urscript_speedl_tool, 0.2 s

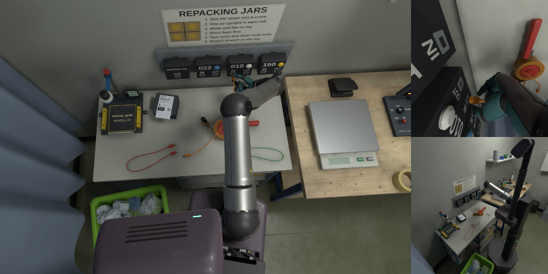R 140 1132 678, -78 11 62, 1 99 -17, 13, tips 15 27 125, 15 68 125, 7 43 70, -10 41 61, -22 40 55. Base. Camera 1353, 0 95 32, 100 0 0

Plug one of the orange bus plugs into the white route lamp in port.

speedl(in_tool([-0.019, 0.005, -0.017, 0.04, 0.44, -0.05]), a=5)
rq_move(221)
set_thumb([0.000, 0.000, 0.000])
set_index([0.000, 0.000, 0.000])
set_middle([0.000, 0.000, 0.006])
set_ring([0.000, -0.002, 0.007])
set_little([0.002, -0.003, 0.010])
set_base([0.000, 0.000, 0.00])
